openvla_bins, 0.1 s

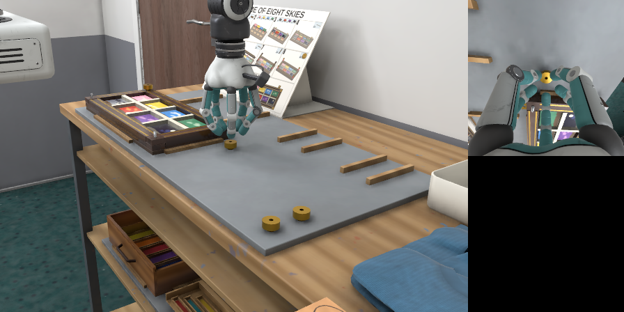R -7 -60 1028, 0 94 35, -97 -9 24, 35, tips 0 -26 146, 24 -8 147, 15 20 146, -15 21 146, -24 -8 147. Base. Camera 369, 0 -93 -36

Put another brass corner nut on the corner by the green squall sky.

128 130 129 128 128 128 56 128 128 128 128 128 128 128 128 128 128 128 128 128 128 128 128 128 128
